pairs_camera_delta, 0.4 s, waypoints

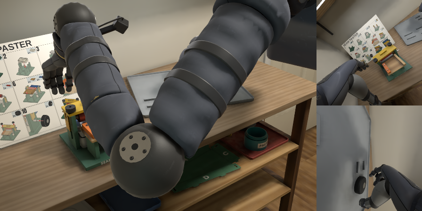R 150 -146 1448, 49 35 80, -75 -29 59, 48, tips 16 3 125, 15 90 126, 6 43 74, -10 40 67, -21 39 60. L -186 -19 826, 4 88 48, 56 38 -74, 96, tips 15 12 123, 21 -106 124, 4 -106 125, -13 -107 122, -28 -104 102. Base. Camera 619, -4 -87 -48

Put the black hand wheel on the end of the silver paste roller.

R: position x=+1 y=+20 z=+10 grip=+1 thumb thumb_x=+0 thumb_y=+0 thumb_z=+0 index index_x=+0 index_y=+0 index_z=+0 middle middle_x=+0 middle_y=+0 middle_z=+0 ring ring_x=+0 ring_y=+0 ring_z=+0 little little_x=+0 little_y=+0 little_z=+0 | L: position x=+0 y=+0 z=+0 | base forward=+0 left=+0 turn_left=+0.0
